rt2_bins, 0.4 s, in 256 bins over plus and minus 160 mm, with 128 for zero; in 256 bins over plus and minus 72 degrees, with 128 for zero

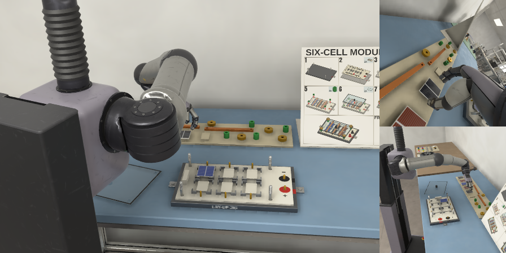R 547 62 49, 1 -3 -100, 34 -94 3, 50, tips 13 7 104, 20 70 105, 5 70 105, -8 34 55. Base. Camera -557 -611 694, 77 45 -45, 48 -87 -5

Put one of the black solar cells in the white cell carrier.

0 127 127 124 128 128 128 97 128 128 128 128 128 128 128 128 128 128 128 128 128 128 128
